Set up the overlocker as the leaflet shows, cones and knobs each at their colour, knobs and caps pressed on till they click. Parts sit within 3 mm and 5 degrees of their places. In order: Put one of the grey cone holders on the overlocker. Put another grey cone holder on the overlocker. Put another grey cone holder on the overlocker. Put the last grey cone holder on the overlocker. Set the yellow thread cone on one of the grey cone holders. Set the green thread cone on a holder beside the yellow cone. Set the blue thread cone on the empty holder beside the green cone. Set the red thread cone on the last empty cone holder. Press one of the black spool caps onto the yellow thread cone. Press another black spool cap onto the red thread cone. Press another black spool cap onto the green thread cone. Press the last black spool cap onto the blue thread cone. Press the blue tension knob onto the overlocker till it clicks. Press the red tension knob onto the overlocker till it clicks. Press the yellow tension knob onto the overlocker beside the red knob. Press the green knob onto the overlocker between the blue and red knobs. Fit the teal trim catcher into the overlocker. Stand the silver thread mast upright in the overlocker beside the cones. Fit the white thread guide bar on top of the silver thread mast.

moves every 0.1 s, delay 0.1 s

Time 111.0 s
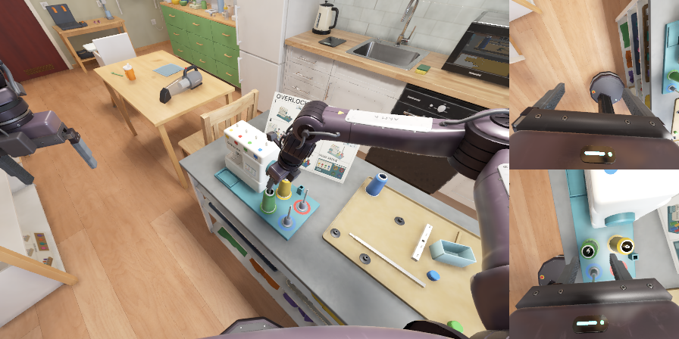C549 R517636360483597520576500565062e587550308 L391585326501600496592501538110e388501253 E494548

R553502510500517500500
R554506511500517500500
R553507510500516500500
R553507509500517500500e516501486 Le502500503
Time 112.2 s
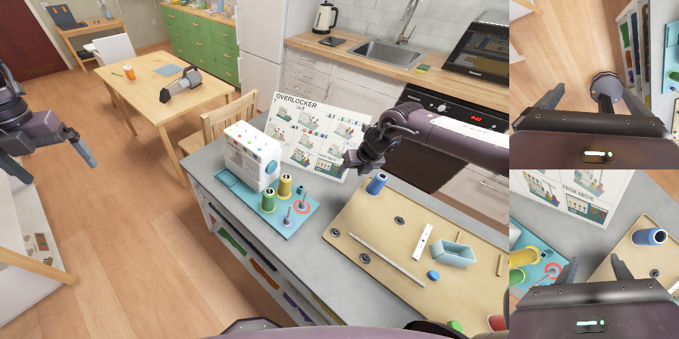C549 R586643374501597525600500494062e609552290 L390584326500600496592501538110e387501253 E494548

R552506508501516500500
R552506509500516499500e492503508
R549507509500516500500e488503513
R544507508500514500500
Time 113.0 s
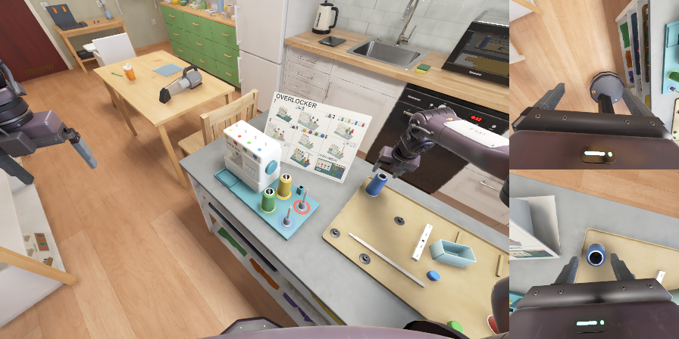C549 R622651380511597523590500455062e604557294 L390585326500600496592501538110e387501253 E494548

hold
hold
hold
R499499499
R499503498
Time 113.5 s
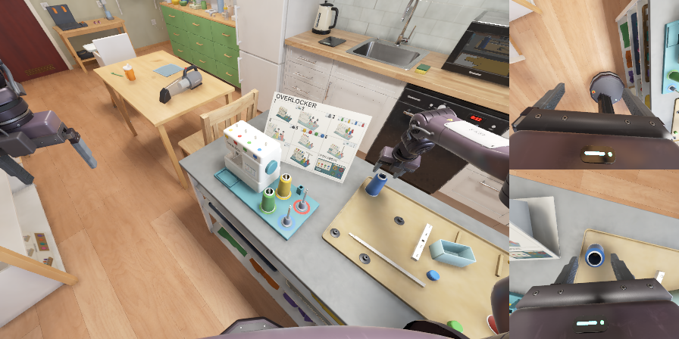C549 R623651381511597523590500456062e604557295 L390584326500600496592501538110e387501253 E494548

R499511497500501500500
R499517497
R500521497
R499520498
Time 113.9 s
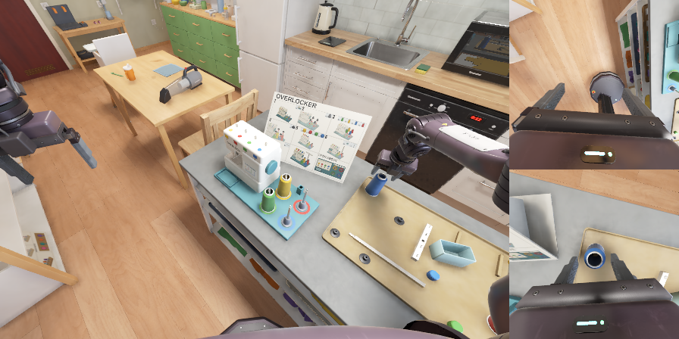C549 R622655380511597523589500455062e603560295 L390584326500600496592501538110e387501253 E494548

R499516498
R499509498
hold
R500499498
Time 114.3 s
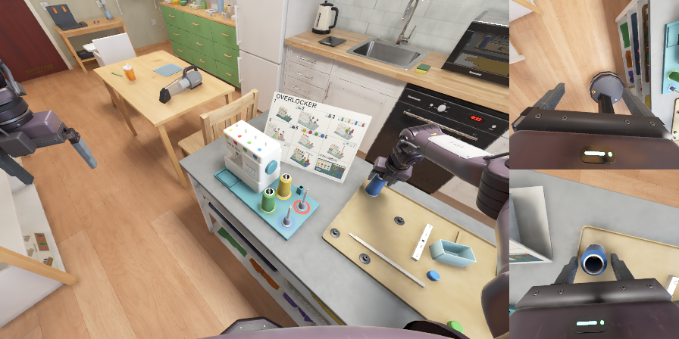C549 R622663380511597523589500455062e600564297 L390584326500600496592501538110e387501253 E494548

R500498498500500500460
R500499498500500500460
R499499498500500500460
hold
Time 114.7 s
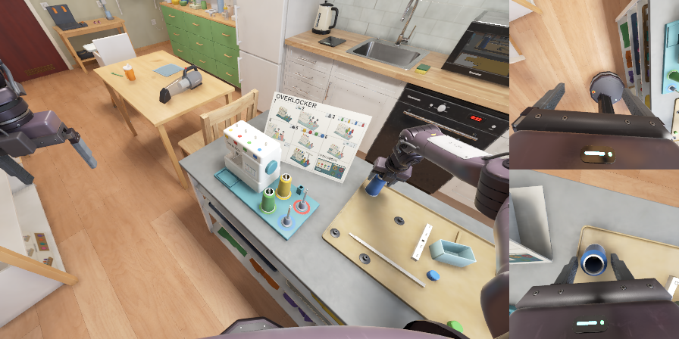C549 R623663380511597523589500455062e600564297 L390584326500600496592501538110e387501253 E494548

hold
R500498499500500500460
R500498499500500500490
R499498498500500500490
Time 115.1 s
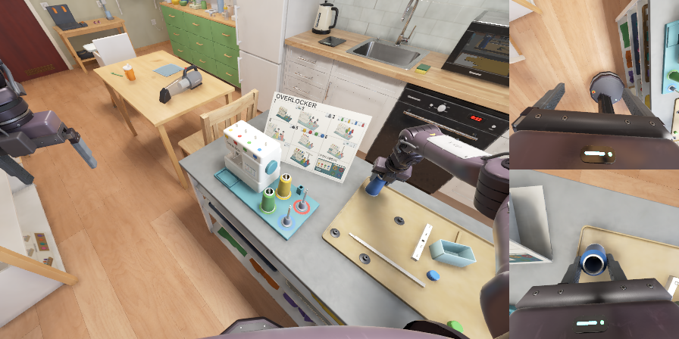C549 R622663380511597523589500455046e600564297 L390584326500600496592501538110e387501253 E494548

R499498498500500500490
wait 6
R498498497
R497498497
hold
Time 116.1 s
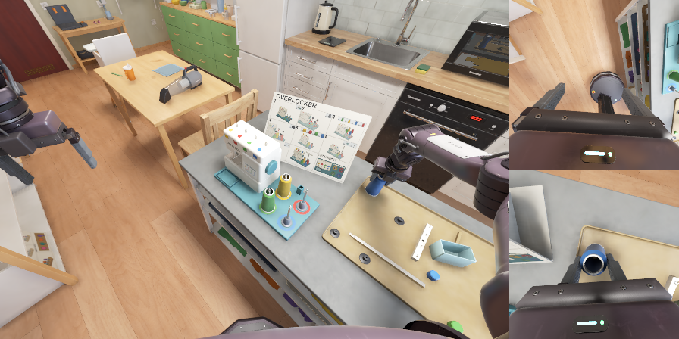C549 R622663380511597523589500455046e600564297 L390584326500600496592501538110e387501253 E494548

hold
R500486498
R499473498
R498459497500499500500
